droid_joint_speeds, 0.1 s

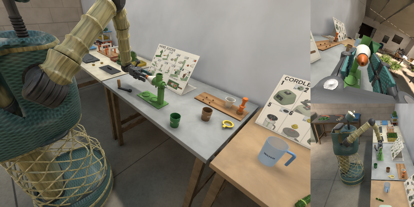R joints 132 -17 30 110 -71 -108 159, 614 -97 150, 15 -99 0, -98 -15 10, 42. Torso joints 505. Base. Camera 116 -908 586, 48 67 -56, 83 -56 3

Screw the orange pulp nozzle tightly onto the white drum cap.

[-0.02, 0.03, 0.02, 0.00, -0.02, -0.03, -0.34, 0.62, 0.001, 0.000, 0.000, 0.00]
